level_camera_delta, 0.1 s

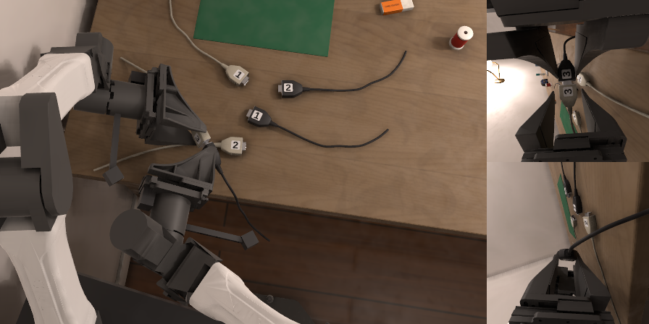R -57 784 214, 13 20 97, -37 92 -14, 30. L -80 779 250, 92 39 -3, -38 91 -15, 48. Camera 856, 0 97 25, 100 0 0

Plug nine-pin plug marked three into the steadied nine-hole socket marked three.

R509513498498499498490 L492495503499499500500
